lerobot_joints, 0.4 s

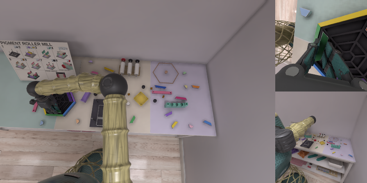R joints 93 -10 68 90 -68 -68 -7, 480 338 43, -29 -4 -96, 95 14 -29, 18. Torso joints 687. Base. Camera 367 -207 1000, 36 2 -93, 19 -98 5
{"j1.pos": 93.4, "j2.pos": -10.4, "j3.pos": 67.6, "j4.pos": 89.6, "j5.pos": -68.1, "j6.pos": -68.1, "j7.pos": -6.9, "grip.pos": 16, "t1.pos": 686.5, "forward.pos": 0.0, "left.pos": 0.0, "turn_left.pos": 0.0}

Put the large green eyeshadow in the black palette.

{"j1.pos": 92.0, "j2.pos": -10.4, "j3.pos": 67.3, "j4.pos": 89.0, "j5.pos": -69.3, "j6.pos": -68.1, "j7.pos": -6.9, "grip.pos": 30, "t1.pos": 695.5, "forward.pos": 0.0, "left.pos": 0.0, "turn_left.pos": 0.0}
